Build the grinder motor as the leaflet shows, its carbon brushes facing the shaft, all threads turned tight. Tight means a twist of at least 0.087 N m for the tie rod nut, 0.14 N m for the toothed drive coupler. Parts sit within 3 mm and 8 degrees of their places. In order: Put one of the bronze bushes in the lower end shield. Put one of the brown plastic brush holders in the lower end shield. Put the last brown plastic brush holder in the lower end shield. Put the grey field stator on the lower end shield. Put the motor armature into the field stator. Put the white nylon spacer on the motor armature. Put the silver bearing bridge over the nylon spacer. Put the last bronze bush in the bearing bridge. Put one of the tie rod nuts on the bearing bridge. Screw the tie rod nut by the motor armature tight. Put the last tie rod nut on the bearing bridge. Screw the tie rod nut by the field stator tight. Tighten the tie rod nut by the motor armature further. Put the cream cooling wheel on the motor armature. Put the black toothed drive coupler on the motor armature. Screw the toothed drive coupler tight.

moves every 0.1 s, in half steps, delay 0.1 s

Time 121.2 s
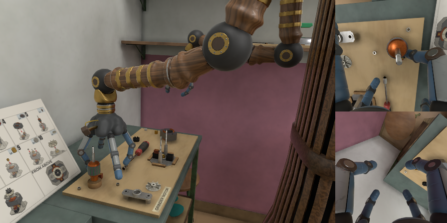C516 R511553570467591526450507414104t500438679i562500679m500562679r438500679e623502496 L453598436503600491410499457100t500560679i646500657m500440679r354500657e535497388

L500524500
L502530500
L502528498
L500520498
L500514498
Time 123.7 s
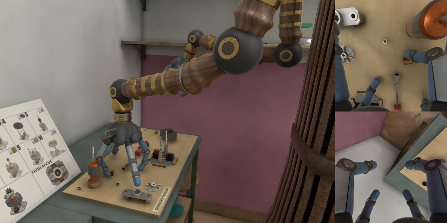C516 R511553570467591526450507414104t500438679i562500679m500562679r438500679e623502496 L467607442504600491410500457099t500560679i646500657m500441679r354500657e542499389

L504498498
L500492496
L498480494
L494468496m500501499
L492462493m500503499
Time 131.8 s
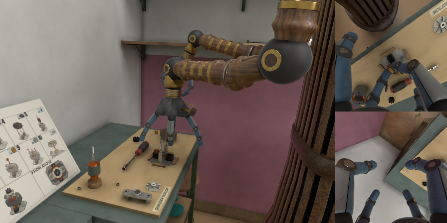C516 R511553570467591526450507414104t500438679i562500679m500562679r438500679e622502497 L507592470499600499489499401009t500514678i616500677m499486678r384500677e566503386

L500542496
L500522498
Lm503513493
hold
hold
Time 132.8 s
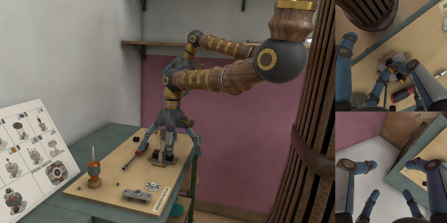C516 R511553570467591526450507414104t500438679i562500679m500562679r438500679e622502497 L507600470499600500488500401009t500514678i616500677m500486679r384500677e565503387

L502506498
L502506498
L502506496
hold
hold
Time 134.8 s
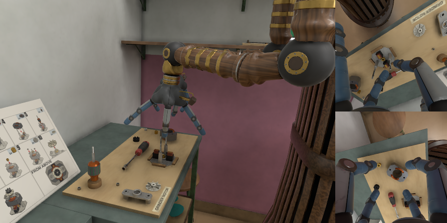C516 R506579533495600505534506406104t500438679i562500679m500562679r438500679e610503498 L497571453489599502501502400023t500522679i642500661m500479678r354500657e579503379

R495570458493470490500 L450462411499486512500
R498570472495474492500 L450466409499486512500i504500497
R497562484496480494500 L450466407501484512500
R501536492496490498500 L450468407503484512500
R502510496 L452472409503486512500e522498501
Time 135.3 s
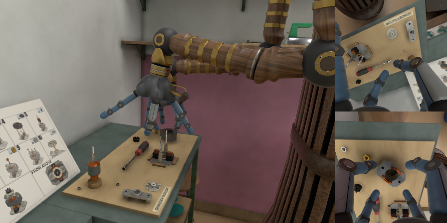C516 R505594528501600499550499414104t500438679i562500679m500562679r438500679e603503498 L484562431480598502513505401023t500522679i646500658m500479678r354500658e588502375

L452472409501486512500
L452474407501484512500
L450474409503484512500
L448478406505486512500
L448480406505486512500
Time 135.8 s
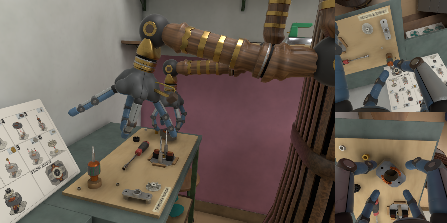C516 R506594528500600499550499413104t500438679i562500679m500562679r438500679e603503498 L469555406469595502526511404023t500522679i646500657m500479678r354500658e590502376

L450482407505484512500
L454486411507480514500
L459490419507480516500
L477494450503488512500
hold
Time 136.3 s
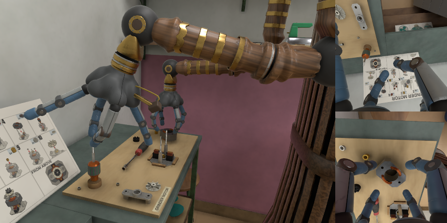C516 R506594528500600499550499413104t500438679i562500679m500562679r438500679e603503498 L457552384458591503538520410023t500522679i646500657m500479678r354500658e590502376

hold
hold
L502500502
hold
R502498500
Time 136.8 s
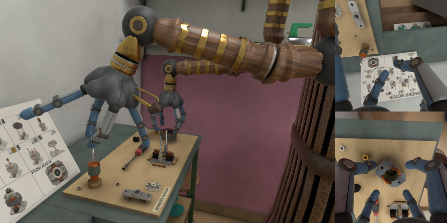C516 R506594528500600499550499413104t500438679i562500679m500562679r438500679e603503498 L457552385458591502538520410023t500522679i646500657m500479678r354500658e590502376

R502498502 L502500502
hold
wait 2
R502512500
R502524498
R504532498
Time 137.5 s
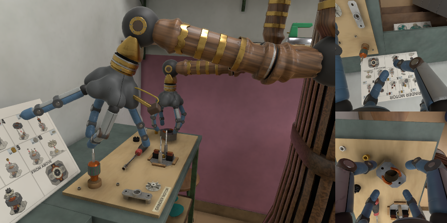C516 R506596528500600499550499413104t500438679i562500679m500562679r438500679e602503498 L457553385458591502538520410023t500522679i646500657m500479678r354500658e590502376

R504532500
R504526500
R502516500
hold
R502500498
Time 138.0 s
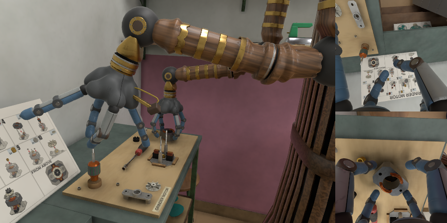C516 R506603528500600499550499413104t500438679i562500679m500562679r438500679e601503498 L457553385458591502538520410023t500522679i646500657m500479678r354500658e590502376

hold
hold
Rt500503500i497500500m500497500r503500500
Rt500509500i492500500m500492500r508500500
Rt500512500i488500500m500488500r512500500
Rt500513500i488500500m500488500r512500500
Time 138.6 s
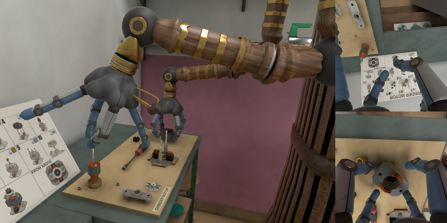C516 R506603528500600499550499413093t500444679i557500679m500557679r443500679e601503498 L457553385458591502538520410023t500522679i646500657m500479678r354500658e590502376

Rt500500499i488500500m500488500r512500500
Rt500499499i488500500m500500499r512500500
Ri488500500r512500500
Ri488500500m500501499r512500500
Rt500505499i496500498m500493499r504500498
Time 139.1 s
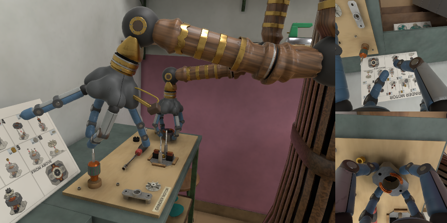C516 R506603528500600499550499413088t500445679i539500679m500553679r462500679e601503498 L457553385458591502538520410023t500522679i646500657m500479678r354500658e590502376

Rt500514496i486500493m500480495r514500493
Rt500522493i474500486m500469489r525500486
Rt500524492i470500485m500466487r529500485
Ri471500485r528500486
Rr527500486
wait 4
R500496500
R500494500
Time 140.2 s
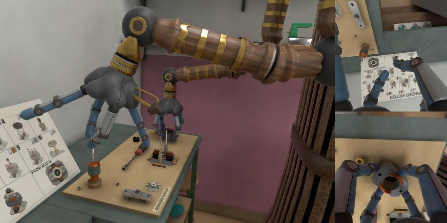C516 R506603528500600499550499413084t500448678i537500678m500551678r464500678e601503497 L457553385458591502538520410023t500522679i646500657m500479678r354500658e590502376

hold
hold
Lt500504501i498500502m500495502r502500501
Lt500526507i490500508m500474507r510500507
Lt500557508i477500516m500443508r522500515
Lt500566501i469500518m500433502r529500517
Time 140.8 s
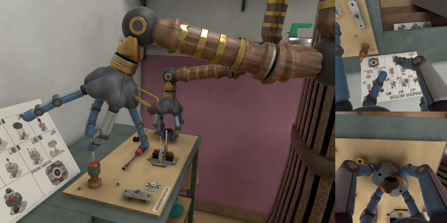C516 R506603528500600499550499413084t500448678i537500678m500551678r464500678e601503498 L457553385458591502538520410079t500551687i636500665m500452686r365500666e590502376

Lt500551495i474500513m500440493r525500513
Lt500533492m500462492
Lt500518494m500481494
Lt500510496i498500501
Lt500504499
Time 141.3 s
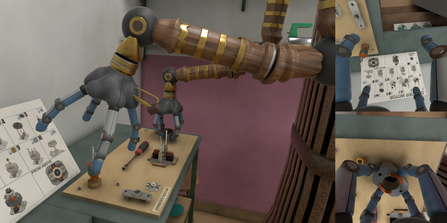C516 R506603528500600499550499413084t500448678i537500678m500551678r464500678e601503498 L457553385458591502538520410195t500610679i610500678m500391679r389500678e590502376

Lt500501500
R502486498 Lt500486500i493500500m500505500r507500500
R502468498 Lt500486500i488500500m500511500r512500500
R502450494502506500500 Lt500489500i488500500m500512500r512500500
R501436486500512500500 Lt500494500i489500500m500511500r512500500
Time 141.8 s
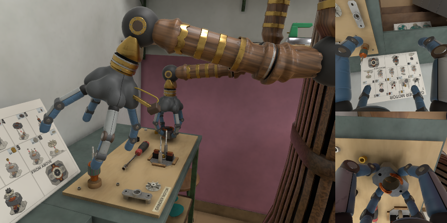C516 R506597528500600500548500413084t500448678i537500678m500551678r464500678e603503498 L456553385458591502538520410177t500597679i598500679m500401679r401500679e590502376

R500422468500518500500 Lt500495500i488500500m500511500r512500500
R496418446500524500500 Lt500496500i488500500m500511500r512500500
R495428426500530498500 L502498498t500494500i488500500m500511500r512500500
R492440411498534498500 Lt500493500i488500500m500511500r512500500
R492452401498534500500 Lt500492500i488500500m500511500r512500500
